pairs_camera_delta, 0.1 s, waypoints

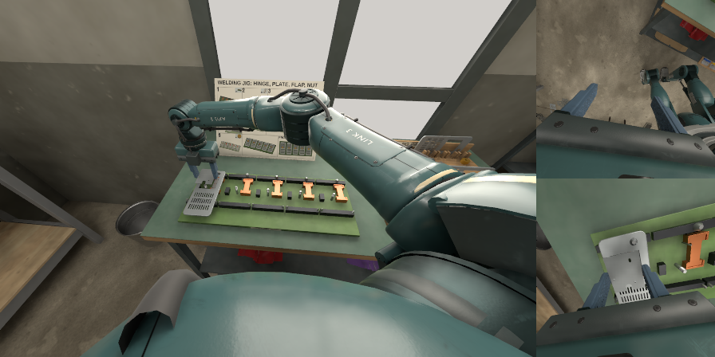R -208 -14 599, -1 70 72, 100 6 -5, 55. L -419 173 223, 0 70 71, 100 -6 6, 94. Base. Head -25 46. Camera 491, 0 -70 -72

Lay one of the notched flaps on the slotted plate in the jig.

R: position x=-1 y=+2 z=+2 grip=-5 | L: position x=+0 y=+0 z=+0 | base forward=+0 left=+0 turn_left=+0.0 | head pan=+0.2 tilt=+0.0
